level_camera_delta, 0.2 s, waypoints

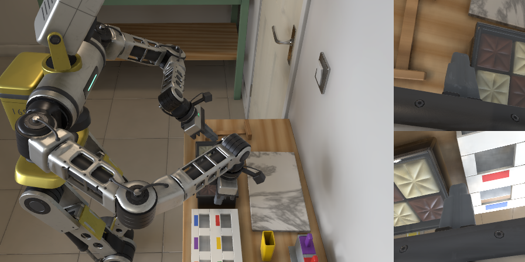R 63 941 729, -17 99 0, 1 0 -100, 0. L 57 940 984, 64 76 1, 0 0 -100, 0. Base. Camera 1811, 0 68 73, 100 0 0

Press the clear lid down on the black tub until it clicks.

R500489498500500500503 L500489502500500500500 B500500500
